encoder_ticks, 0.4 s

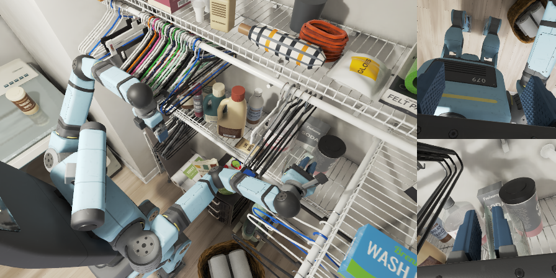R joints 77 -3 48 109 9 -105 -32, 599 -551 281, 99 10 -7, 8 -96 -25, 17. L joints 132 9 -79 93 -46 102 -87, 349 -60 314, 0 0 -100, 0 -100 0, 94. Torso joints 418. Camera 118 -556 979, 41 39 -83, 66 -75 -3
2919,2011,2597,3291,2152,858,1683,17,3555,2145,1149,3103,1522,3208,1061,94,418

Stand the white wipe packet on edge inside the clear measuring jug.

2898,2041,2539,3175,2082,836,1666,0,3555,2146,1149,3103,1523,3208,1061,94,418
